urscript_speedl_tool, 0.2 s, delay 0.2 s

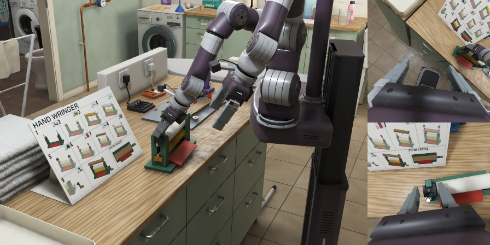R -83 673 1460, -51 83 20, 36 0 93, 48. L 93 472 1129, -47 87 14, -2 -16 99, 94. Base. Camera 836, 0 40 92, 100 0 0

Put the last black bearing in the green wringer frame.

speedl(in_tool([0.083, 0.059, -0.141, -0.05, 0.13, 0.03]), a=5) # right
rq_move(124) # right
speedl(in_tool([-0.001, 0.000, -0.001, 0.00, 0.00, 0.00]), a=5) # left
rq_move(0) # left
set_base([0.000, 0.000, 0.00])
